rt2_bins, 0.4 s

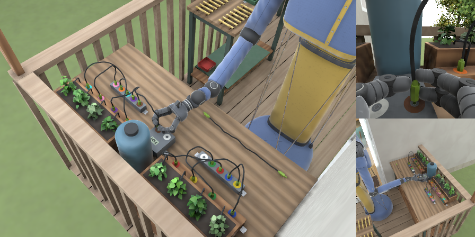R 838 -348 905, 98 -15 -13, -16 -99 -4, 6, tips 0 -17 158, 15 7 159, -15 15 159. Base. Camera 1377 342 2195, -41 -41 -81, -70 71 0

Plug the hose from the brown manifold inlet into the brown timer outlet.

0 128 128 127 128 128 128 255 128 128 128 128 128 128 128 128 128 128 128 128
